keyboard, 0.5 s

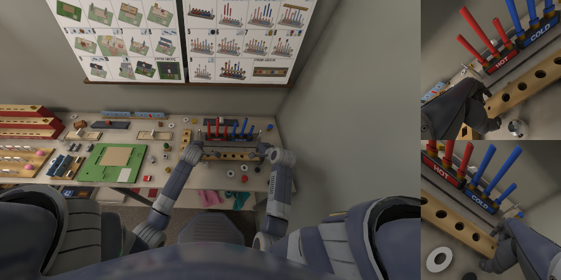R 256 676 346, 0 100 0, 4 0 100, 36, tips 15 10 125, 15 80 126, 6 43 74, -10 41 66, -21 39 60. L -53 676 358, 0 100 0, -4 0 -100, 32, tips 15 -14 124, 15 -78 125, 6 -43 74, -10 -40 66, -21 -39 59. Base. Camera 700, 0 83 56, 100 0 0

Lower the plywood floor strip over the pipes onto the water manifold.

R> f1 x11 thumb 0 5 0 index 0 -8 0 L> x19 thumb 2 -19 -3 index 2 19 -4 middle 0 1 -3 ring 0 0 -2 little 0 0 -2
